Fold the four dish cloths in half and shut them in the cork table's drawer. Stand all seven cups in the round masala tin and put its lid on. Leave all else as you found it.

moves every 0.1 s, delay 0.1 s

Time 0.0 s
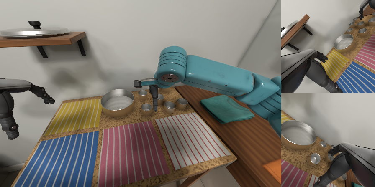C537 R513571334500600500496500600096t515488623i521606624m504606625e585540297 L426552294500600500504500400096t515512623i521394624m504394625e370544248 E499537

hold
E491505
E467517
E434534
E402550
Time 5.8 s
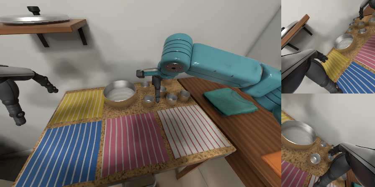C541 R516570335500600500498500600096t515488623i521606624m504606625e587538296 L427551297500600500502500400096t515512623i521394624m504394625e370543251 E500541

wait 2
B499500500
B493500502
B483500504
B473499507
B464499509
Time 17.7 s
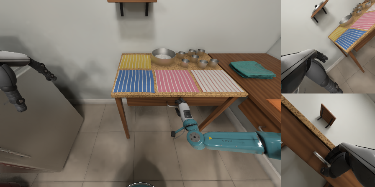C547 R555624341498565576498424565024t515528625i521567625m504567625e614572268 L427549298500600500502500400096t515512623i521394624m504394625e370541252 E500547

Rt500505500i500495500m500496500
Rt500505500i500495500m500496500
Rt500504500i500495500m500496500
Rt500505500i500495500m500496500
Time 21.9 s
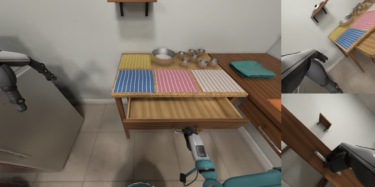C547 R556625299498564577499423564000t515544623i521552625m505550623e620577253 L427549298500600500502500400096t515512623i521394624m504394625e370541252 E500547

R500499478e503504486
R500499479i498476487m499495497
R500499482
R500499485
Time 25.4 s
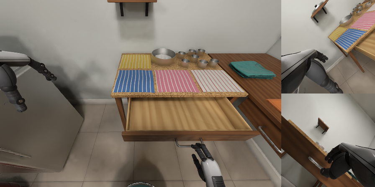C547 R557617277498564576498424564028t515525624i521568625m504568625e624578237 L427549298500600500502500400096t515512623i521394624m504394625e370541252 E500547

R504494502500494500500 L503504507e501500503
R508488504500488500500m500501500 L507508515t500495501i500503501m500502500e504499508
R510485504500486501500 L509510519t500498501i500502501e505501511
R510485504500486501500t500499500i500501500 L508509518t500493502i500505502m500504500e505502511
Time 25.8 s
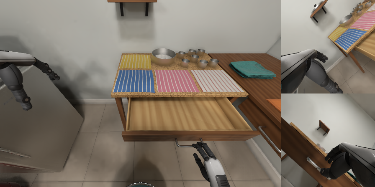C547 R558615277492564576493423564028t515525624i521568625m504569625e628571237 L429551301500600500502500400096t515511623i521395624m504394625e371541254 E500547

R509485504500486500500 L507510518t500487503i500510503m500507501e507503512
R509486504500486500500 L508510518t500497500i500504500m500504500
R509486505500486500500 L509510518t500498500i500499500m500501500
R509486507501486500500m500501500 L508509518t500493500i500502500m500502500
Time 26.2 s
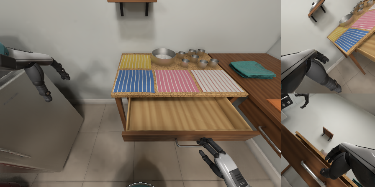C547 R561609279476565573480424561030t515524624i521569625m504569625e635552231 L432555309500600500502500400084t515501626i521404627m504400626e374542259 E500547

R507487511501486500500 L507509518t500502500i500500499m500499500
R505489515500487500500t500499500i500501500 L508510517t500495501i500505501m500503500
R502491521498492499500 L508510518t500504499i500492498m500502500
R499492527497497499500t500498500i500502500m500501500 L508510518t500501499i500497498m500504500
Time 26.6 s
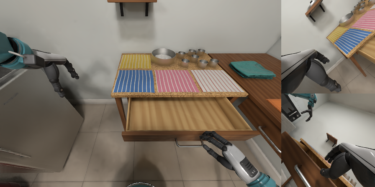C547 R564603283462564567468423556030t515524624i521569625m504570625e637539225 L435559316500600500502500400082t515501626i521407628m504401626e377545265 E500547

R496494533497499498500 L508509518t500502499i500499498m500504500
R494495538497500498500t500498500m500502500 L508509518500499500500t500499500i500499500m500501500
R493496540497501498500m500501500 L508510518t500486501i500504502m500505500
R492496540496501498500i500501500m500501500 L508510518t500498499i500502499
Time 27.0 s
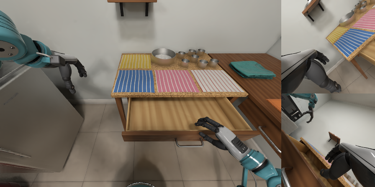C547 R562601297462568562464427558033t515523624i521571625m504571625e637539226 L438563324500600499502499400082t515501625i521404626m504405626e381548270 E500547

R491495539496500498500m500501500 L509510518t500500499i500506499
R489495538497501498500t500498500i500502500m500502500 L509510518t500502499i500504498m500503500
R486494537495504497500 L508510519t500494500i500498500m500504500
R483494535493506497500i500502500 L508510519t500483500i500504501m500507499
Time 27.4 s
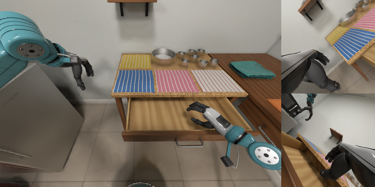C547 R558599313464573559462431562036t515522624i521572625m504573625e636545234 L442567332500600499503499400073t515497625i521409626m504409626e385550274 E500547

R480494533491507497500m500501500e491513537 L509511519t500499500i500503500m500501500
R479494532491508496500t501498500i500502500m500502500 L509511519t500497500i500506500m500502500
R478494531491507496500i500501500 L509511519t500507499i500502499m500499500
R477495530491507496500t500498501i500501500 L509511519t500502499i500498499m500501500
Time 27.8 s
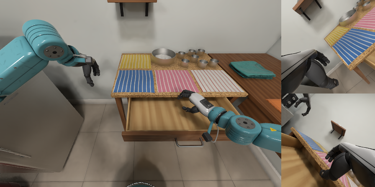C547 R550597328473581553466441573039t515520624i521574626m504574625e632551250 L445572340500600499503499400062t515490625i521412626m504413625e390552279 E500547

R478494530491508496500i500501500m500501500 L509510520i500501499
R478494530491508496500t500498500i500502500m500501500 L509511519t500495500i501500500m500502500
R478495530491507497500m500501500e472494543 L509511519t500499500i500502500
R478496530491507497500e470490541 L509511519t500497500i500502500m500501500e511501508
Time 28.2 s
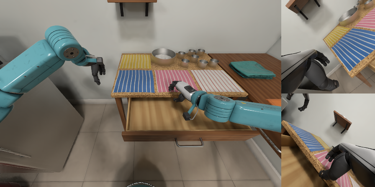C547 R540595340484588544471453583043t515518625i521576626m504576625e622553269 L449577349500600499503499400063t515491624i521413625m504414625e396554283 E500547

R479496529491507497500 L509511520t500493500i500506500m500502500
R480497528491506498500 L509510520t500499500i500504500m500503500
R482498527491506499500 L509511519t500496500i500502500m500502500
R482499527491505499500 L509511519t500501500i500502500m500502500
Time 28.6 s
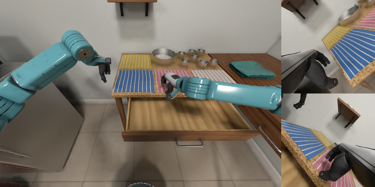C547 R531593352491594533478466591045t515517624i521577626m504577625e609549284 L453581357500600499503499400054t515486624i521418625m504416625e401555287 E500547

R482499527492505499500 L509511519t500498500m500501500
R483499527492506499500 L509511519t499500500i500503500m500503500
R483499527492506499500e464491519 L510511519t500497500m500501500
R482500527491505499500 L509511520t500493500i500504500m500503500
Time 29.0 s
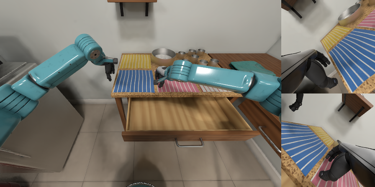C547 R524593363495598521485479597045t515517624i521577626m504577625e594547294 L457586365500600499503499400051t515485624i521420625m504418625e408556290 E500547

R483500528492505499500 L509511520t500499500i500501500m500501500
R483501528492506499500 L509511519t500495500i500504500m500503500
R483500528492506498500 L509511519t500502500i500501500m500503500
R484499525492505499500 L508510518
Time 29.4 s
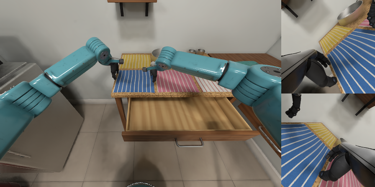C547 R516594374498600508492492599045t515517624i521577626m504577625e577544300 L460591374500600499503499400045t515482624i521422625m504421625e416556293 E500547

R491499516495504499500 L505506511
R498500506
hold
hold
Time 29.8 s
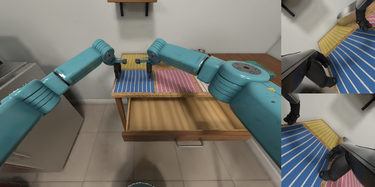C547 R512593380500600499498501600045t515517624i521577626m504577625e562543302 L463593379500600499503499400045t515483624i521423625m504423625e422556295 E500547

hold
L500500501
R500502500 L501502500
R501507500501500500500 L502506500501500500500
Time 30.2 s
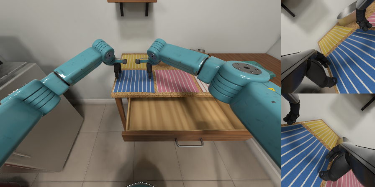C547 R512593380500600500498500600045t515517624i521577626m504577625e562543302 L462594379500600500503500400045t515483624i521423625m504423625e422556295 E500547

R501510500 L502510500
R502511501 L501511500
R502511500 L501511500
R502511500501500500500 L502511500501500500500
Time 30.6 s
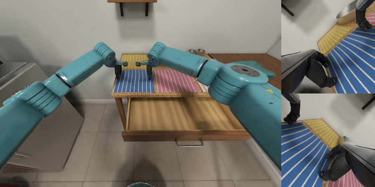C547 R512597381500600501498499600045t515517624i521577626m504577625e563545302 L463597379500600500503500400045t515483624i521423625m504423625e422558295 E500547

R502509500 L502509500
R501506500 L501506500
R500504500 L500504501
R500503500 L500504500
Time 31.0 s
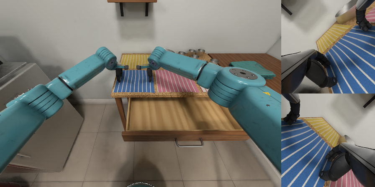C547 R513601381500600502498498600045t515517624i521577626m504577625e563547301 L464601379500600501503501400045t515483624i521423625m504423625e422560294 E500547

R500503500 L500504500
R500503500 L499503500
R499503500 L499502500
hold
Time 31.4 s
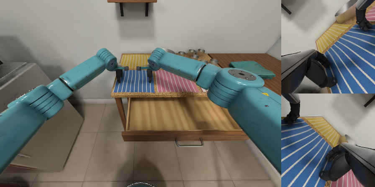C547 R513602381500600502498498600045t515517624i521577626m504577625e563548301 L464602379500600501503501400045t515483624i521423625m504424625e422561294 E500547

hold
Lm499499500
hold
Rt501503500i500498500m500499500 Lt500498500i500502500m500501500
Rt501509499i500494499m500497499 Lt500491499i500506499m500503499
Rt501515498i500491499m500495499 Lt501484498i500510499m500506499
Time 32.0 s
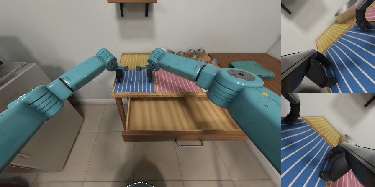C547 R513602381500600502498498600044t514517624i521576626m504576625e563548302 L464602379500600501503501400044t515483624i521424625m504423625e422561294 E500547

Rt502516498i500491499m500495499 Lt501483497i500510498m500506499
Rt502518496i500490498m500493499 Lt501481496i500511498m500507499
R501501501t501511498 Lt500490498i500507499m500506500
Rt500504500i500497500 Lt499513503i500492502m500498501
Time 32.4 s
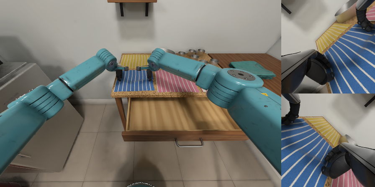C547 R512602381500600501498499600018t516534622i521564624m504570624e563548301 L463602379500600501503501400016t516464621i521437623m504430624e422561294 E500547

Rt499496502i500501501
Ri500502501m500499501 Lt499512502i500493501m500497501
Rt499493502i500504501m500501501 Lt499506501i500498500
Rt499490502i500506501m500503501 Lm500500501
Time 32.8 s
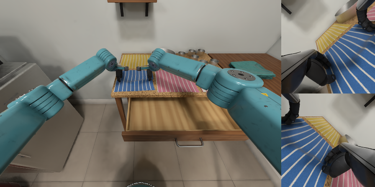C547 R513602381500600502498498600016t516534623i521564624m504567624e563548301 L463602379500600501503501400031t515475624i521429625m504429625e422561294 E500547

Rt499490502i500506501 Lt500504501
Rt500490502m500503501 Lt500504501
Rt500490501 Lt500504501
Rt500490501
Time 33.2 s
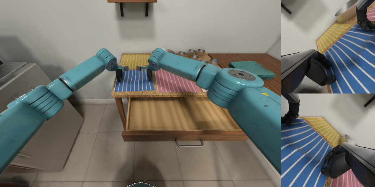C547 R513602381500600502498498600027t515528624i521570625m504570625e563548301 L463602379500600502503502400032t515476624i521429625m504429625e422561294 E500547

Rt500490501
Rt500497501m500499500 Lt500499500m500501500
Rt500505499i500497499m500498499 Lt500493499i500503500m500503499
Rt501511498i500494499m500497499 Lt501488498i500507499m500505499
Rt501514497i500492498m500496499 Lt501486496i500508498m500506498
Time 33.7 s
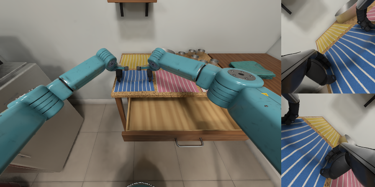C547 R513602381500600502498498600030t515524624i521570625m504570625e563548302 L463602379500600501503501400031t515475624i521430625m504430625e422561294 E500547

Lt501490497i500506499m500504499
Rt499496501i500502501m500500501 Lt500496499i500502500m500503500
Rt499497501i500502501m500500501
Rt500503500i500497500m500498500 Lt500499500i500501500m500503500
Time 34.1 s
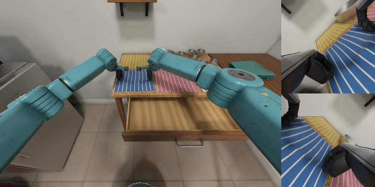C547 R513602381500600502498498600014t516535622i521563624m504567624e563548301 L463602379500600501503501400012t516463621i521437624m504434624e422561294 E500547

Rt501514496i499490497m500495498 Lt499507502i500497501m500499500
Rt502519493i499487496m500492497 Lt500501501i500501500m500501500
Rt502519492i499488496m500492497 Lt499505502i500498501m500501501
Rt501511496i500492498m500495499 Lt500500501i500500501m500500501
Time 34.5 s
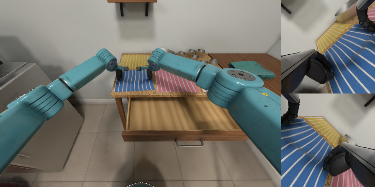C547 R513602381500600502498498600002t516543620i520557622m504562623e563548301 L463602379500600501503501400015t515466623i521437624m504435624e422561294 E500547

Rt501509497i500493498 Lt501491498i500506499m500503499
Rt501510496i500492498m500496500 Lt502481494i499513496m500507498
Rt501510496 Lt502477491i499516494m500509497
Rt501512495i500490497m500495499 Lt502481491i499513495m500509497
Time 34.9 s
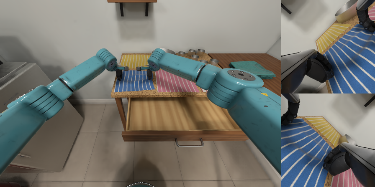C547 R513602381500600502498498600000t516543621i521557623m504559623e563548301 L463602379500600501503501400000t516455621i521444623m504439624e422561294 E500547

Rt501514494i500489496m500495498 Lt502485493i500512496m500506498
Lt500512505i501497503m500498503
Rt501513496i499490497m500496499 Lt501504502i500500501m500497502
Rt501515494i499488496m501495499 Lt500510504i500497501m500497502
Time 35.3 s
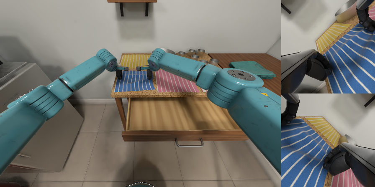C547 R513602381500600502498498600000t517543621i521557624m504558623e563548301 L463602379500600501503501400000t515453620i521444624m504445623e422561294 E500547

Rt502520491i499484494m501493498 Lt500503502i500499501
Rm501492497 Lt500498500i500502500m500501500
Rt501518492i499486494m500493497 Lt500502501i500498501m500499501
Rt501516493i499487495m500494498 Lt500496499i500502499m500501500
Rt500515494i499488495m500495498 Lt501492497i500505498m500503499
Rt501517492i499486494m500494497 Lt501488496i500507498m500504499
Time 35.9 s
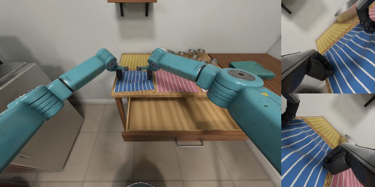C547 R513602381500600502498498600000t517543622i521557625m504557624e563548301 L463602379500600501503501400001t516459623i521444625m504443625e422561294 E500547

Rt502524488i498482492m500491496 Lt502481491i499512495m501507497
Rt502525487i498481491 Lt504475487i499517492m501508496
Rt502526487 Lt504476487i498518491m500507497
Rm501491496 Lt501504503i501502501m499500502
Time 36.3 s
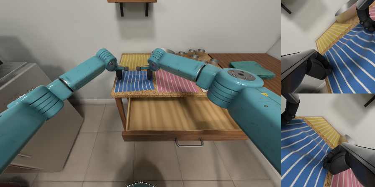C547 R513602381500600502498498600000t517543622i521557625m504557624e563548301 L464602379500600501503501400000t514453621i520446624m505447623e422561294 E500547

Ri498480491 Lt501504503
Rm501490496 Lt500503503i498502501m500502502
Lt501497501i499504500m500504501
Li500505499m500504500
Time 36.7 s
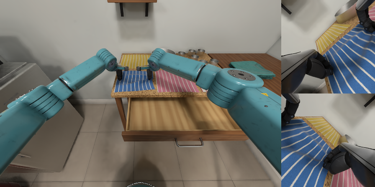C547 R513602381500600502498498600000t516543622i520557625m504557624e563548301 L464602379500600502503501400000t514457624i521447626m504448625e422561294 E500547

L500502500t501494498m501502499
Lt502480493i498515494m501508497
R500501500t503526486 Lt504469486i497522490m501512494
R500500500 L500499500t505465482i496525487m501513493
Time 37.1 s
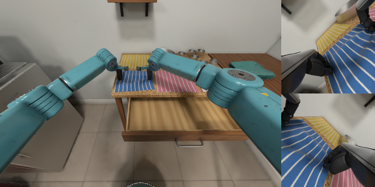C547 R513602381500600502498498600000t516543622i519557625m505556625e563548301 L464602379500600502503502400000t514455625i522448626m504450625e422561294 E500547

R500499500 L500496500i497525487m502513493
R500498500 L500493500
Ri500479490 L500494500
L500497500
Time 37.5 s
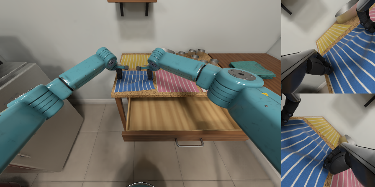C547 R513602381500600502498498600000t516543622i519557625m505556625e563548301 L464600379500600501503501400000t513451624i522452625m504451626e422560294 E500547

hold
Lt502506501i499498501m500499500
Rt501527486m500490495
Lt501506500i500499500m500498500
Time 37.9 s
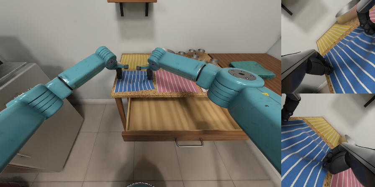C547 R513601381500600502498498600000t518543622i524557625m505556625e563548301 L464600379500600501503501400000t513452624i522450625m504451626e422560294 E500547

Li501500500
Lt501501499i501500500
hold
Lt501498499i500499500m500501500
